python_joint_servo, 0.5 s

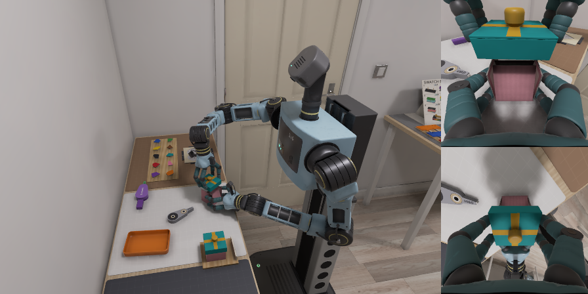R joints 68 43 -70 111 86 -95 -155, 408 -110 104, -12 15 -98, -76 -65 -1, 68, tips 19 -41 131, 19 43 131, -19 43 131, -19 -42 131. L joints -22 2 -33 117 -154 31 -128, 389 -90 29, 62 -72 -31, -76 -65 0, 61, tips 18 38 131, 19 -39 131, -19 -39 131, -19 39 131. Torso joints 685. Base. Camera 522 814 841, -15 -84 -52, -98 18 -1
right.servo_j([1.188, 0.744, -1.230, 1.938, 1.502, -1.652, -2.698])
right.gripper.move(0.068)
right.move_thumb(0.019, -0.041, 0.131)
right.move_index(0.019, 0.043, 0.131)
right.move_middle(-0.019, 0.043, 0.131)
right.move_ring(-0.019, -0.042, 0.131)
left.servo_j([-0.377, 0.038, -0.583, 2.036, -2.684, 0.541, -2.240])
left.gripper.move(0.061)
left.move_thumb(0.018, 0.038, 0.131)
left.move_index(0.019, -0.039, 0.131)
left.move_middle(-0.019, -0.039, 0.131)
left.move_ring(-0.019, 0.039, 0.131)
torso.move(0.685)
base.move(0.000, 0.000, 0.000)

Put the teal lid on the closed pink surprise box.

right.servo_j([1.170, 0.731, -1.245, 1.946, 1.480, -1.635, -2.681])
right.gripper.move(0.053)
right.move_thumb(0.019, -0.034, 0.131)
right.move_index(0.019, 0.031, 0.131)
right.move_middle(-0.019, 0.032, 0.131)
right.move_ring(-0.019, -0.031, 0.131)
left.servo_j([-0.375, 0.040, -0.583, 2.035, -2.682, 0.540, -2.241])
left.gripper.move(0.047)
left.move_thumb(0.018, 0.029, 0.129)
left.move_index(0.019, -0.026, 0.130)
left.move_middle(-0.019, -0.025, 0.129)
left.move_ring(-0.019, 0.025, 0.129)
